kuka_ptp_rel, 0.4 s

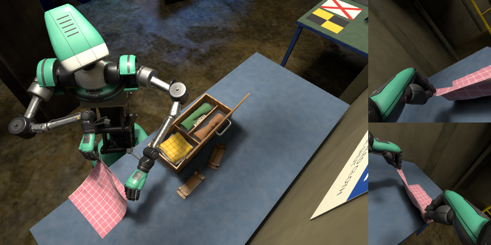R joints 79 26 -82 127 23 -104 103, 449 20 967, 28 15 -95, 94 -24 24, 0, tips 16 46 125, 22 54 127, 4 46 125, -13 47 122, -28 49 110. L joints 105 58 -113 94 60 -5 34, 659 188 967, 46 -28 -85, -72 44 -53, 0, tips 13 -47 123, 23 -47 125, 4 -46 125, -12 -47 122, -27 -49 109. Torso joints 239. Base. Camera 1021 388 2069, -56 7 -82, 9 100 2

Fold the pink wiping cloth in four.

R: PTP_REL {A1 -0.53, A2 -1.32, A3 -0.58, A4 1.12, A5 -0.72, A6 -2.08, A7 1.18}
R: GRIP(0.4)
L: PTP_REL {A1 -2.60, A2 1.73, A3 3.25, A4 1.96, A5 -2.52, A6 -1.43, A7 0.75}
